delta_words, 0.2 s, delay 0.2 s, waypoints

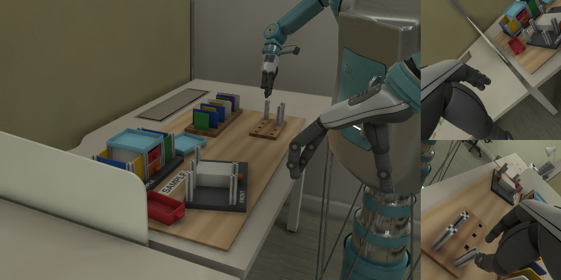R 214 405 1348, -2 100 -7, -36 -7 -93, 12, tips 16 28 124, 15 66 125, 6 43 74. L 183 256 469, 0 100 0, 91 0 -40, 96, tips 15 12 123, 21 -106 124, 4 -106 125. Base. Camera 1278, 1 40 92, 100 -2 0

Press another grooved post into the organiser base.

R left 1 down 17 near 1 tipaway 0 open 1t500500500i500500500m500500500 L right 0 ccw 1 B500500500
